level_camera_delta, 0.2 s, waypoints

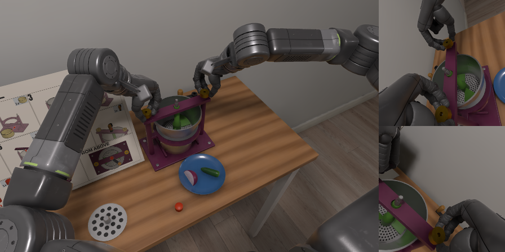R 63 481 559, 0 100 -1, -61 1 79, 10, tips 9 38 122, 23 69 125, 6 56 122, -10 40 58, -21 40 52. L -100 479 470, -1 100 -1, -56 -2 -83, 19, tips 18 -28 124, 24 -62 124, 6 -63 125, -10 -40 59, -21 -41 53. Base. Camera 666, 2 75 67, 100 -2 0

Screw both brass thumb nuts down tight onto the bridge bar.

R495499498501559500490t508506499i500499500m500501501r499501499l500501499 L499499502501560498485t498484496i499504499m500506498r500499499l500500499 B500500500
